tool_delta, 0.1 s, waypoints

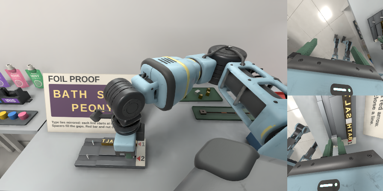R -43 386 217, -1 100 -1, 3 1 100, 16. L -317 146 -35, 0 100 -1, 76 0 65, 110. Base. Head -40 38. Camera 1252, 0 61 79, 100 0 0

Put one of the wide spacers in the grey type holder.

R498500520500499499484 L500500500500501500500 B501500500 E501500
